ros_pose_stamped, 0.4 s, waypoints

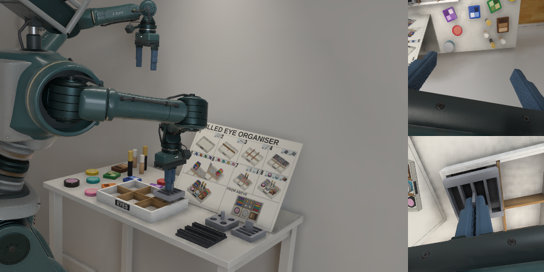R 455 -32 81, 0 0 -100, -95 -31 0, 3. L 511 283 452, 0 0 -100, 0 100 0, 110. Base. Camera -296 -1292 604, 56 80 -23, 83 -56 7
right_pose: {position: {x: 0.4548, y: -0.0316, z: 0.0806}, orientation: {x: -0.810, y: 0.586, z: -0.002, w: 0.000}}
right_gripper: {position: 0.0029}
left_pose: {position: {x: 0.5111, y: 0.2831, z: 0.4522}, orientation: {x: 0.000, y: 1.000, z: 0.000, w: 0.001}}
left_gripper: {position: 0.1100}
base: {forward: 0.0000, left: 0.0000, turn_left: 0.000}

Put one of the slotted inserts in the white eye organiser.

right_pose: {position: {x: 0.4549, y: -0.0318, z: 0.0717}, orientation: {x: -0.808, y: 0.589, z: 0.002, w: -0.001}}
right_gripper: {position: 0.0001}
left_pose: {position: {x: 0.5111, y: 0.2832, z: 0.4522}, orientation: {x: 0.000, y: 1.000, z: 0.000, w: 0.001}}
